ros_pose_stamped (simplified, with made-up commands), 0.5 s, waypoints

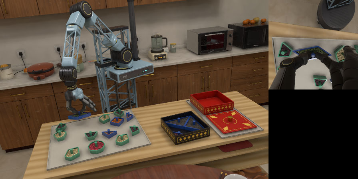R 345 -522 105, -12 9 -99, 30 95 5, 8, tips 0 -18 175, 30 105 172, 0 14 178, -30 103 173. Base. Camera 1674 -870 782, -79 47 -39, 54 84 -9
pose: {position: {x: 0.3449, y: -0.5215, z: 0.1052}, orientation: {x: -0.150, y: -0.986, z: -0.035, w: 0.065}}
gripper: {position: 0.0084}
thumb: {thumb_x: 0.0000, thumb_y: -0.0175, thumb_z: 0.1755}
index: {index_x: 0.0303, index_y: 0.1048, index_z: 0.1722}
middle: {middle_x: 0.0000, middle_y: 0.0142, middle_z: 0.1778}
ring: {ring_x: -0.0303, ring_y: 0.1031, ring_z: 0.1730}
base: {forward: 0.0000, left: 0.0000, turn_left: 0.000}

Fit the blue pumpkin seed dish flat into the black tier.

pose: {position: {x: 0.4380, y: -0.4450, z: 0.1306}, orientation: {x: -0.168, y: -0.983, z: -0.040, w: 0.067}}
gripper: {position: 0.0000}
thumb: {thumb_x: 0.0000, thumb_y: -0.0084, thumb_z: 0.1727}
index: {index_x: 0.0303, index_y: 0.1026, index_z: 0.1732}
middle: {middle_x: 0.0000, middle_y: 0.0019, middle_z: 0.1729}
ring: {ring_x: -0.0303, ring_y: 0.0979, ring_z: 0.1753}
